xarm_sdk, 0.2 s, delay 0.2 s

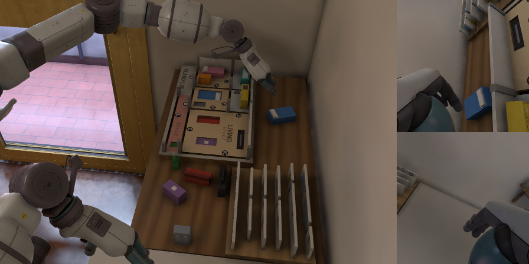R 651 -74 250, 1 -1 -100, 100 -5 1, 119, tips 21 -14 152, 30 130 154, 6 130 155. L 786 823 96, 32 39 -86, -77 64 1, 46, tips 21 -13 153, 22 -104 155, 9 -55 93. Base. Camera 947 -425 1042, -23 68 -70, 95 33 0
right.set_servo_cartesian([650.7, -74.4, 249.9, 179.7, 0.4, 87.0])
right.set_gripper_position(850)
right.move_thumb(21.3, -13.6, 151.9)
right.move_index(29.9, 129.6, 153.6)
right.move_middle(5.7, 130.3, 154.5)
left.set_servo_cartesian([785.9, 823.3, 96.1, 179.3, 30.2, -130.4])
left.set_gripper_position(330)
left.move_thumb(21.2, -12.5, 153.3)
left.move_index(21.5, -103.8, 154.5)
left.move_middle(8.7, -54.5, 93.0)
base.move(0.0, 0.0, 0.0)

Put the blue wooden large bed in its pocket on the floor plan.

right.set_servo_cartesian([651.2, -74.2, 249.8, 179.7, 0.3, 87.0])
left.set_servo_cartesian([861.3, 787.8, 62.4, 179.5, 29.9, -145.5])
left.move_thumb(21.1, -12.4, 153.2)
left.move_index(21.4, -104.0, 154.5)
left.move_middle(8.0, -54.5, 92.8)
base.move(-0.1, 0.1, 0.0)
